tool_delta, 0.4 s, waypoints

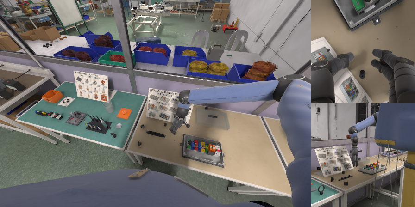R 174 808 399, 0 100 -1, -73 0 -69, 45, tips 0 -34 176, 15 33 178, -15 33 178. Base. Camera 906, 0 77 64, 100 0 0

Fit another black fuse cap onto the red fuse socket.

R442500505501500431499t500501500i500500500m500500500 B500500500
